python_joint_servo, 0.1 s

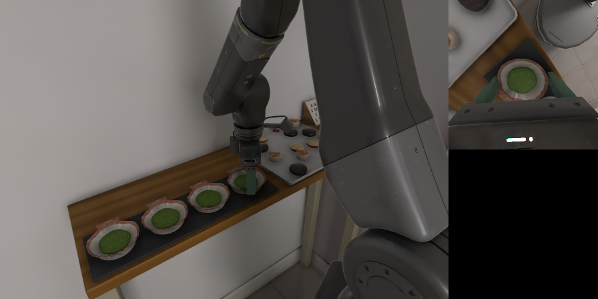R joints 23 36 103 0 41 -60, 415 -217 32, 0 1 -100, -60 80 1, 93. Torso joints 482. Base. Camera 104 265 443, 54 -68 -49, -80 -60 -6
arm.servo_j([0.393, 0.626, 1.796, 0.007, 0.724, -1.039])
arm.gripper.move(0.093)
torso.move(0.482)
base.move(0.000, 0.000, 0.000)

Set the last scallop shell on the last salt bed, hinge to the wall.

arm.servo_j([0.393, 0.625, 1.795, 0.007, 0.725, -1.039])
arm.gripper.move(0.109)
